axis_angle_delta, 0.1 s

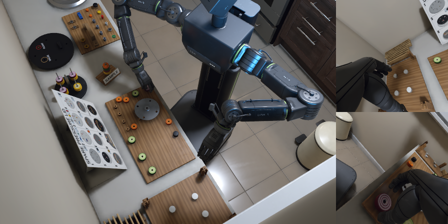R 296 -217 42, 0 0 -100, 19 98 0, 51, tips 13 7 105, 20 71 105, 6 71 106, -9 34 56, -18 33 50. L 482 278 316, 0 0 -100, -100 0 0, 81, tips 13 10 103, 18 -89 104, 3 -90 105, -11 -90 102, -24 -88 86. Base. Camera 969 443 1515, -37 -28 -88, -63 77 2

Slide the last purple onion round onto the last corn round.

right position: -0.1 0.0 -1.0; gripper: 3.8; thumb: 0.0 0.8 0.0; index: 0.0 -0.9 0.0; middle: 0.0 -0.9 0.0; ring: 0.0 0.0 0.0; little: 0.0 0.0 -0.1
left position: 0.0 0.0 0.0
base: 0.0 0.0 0.0
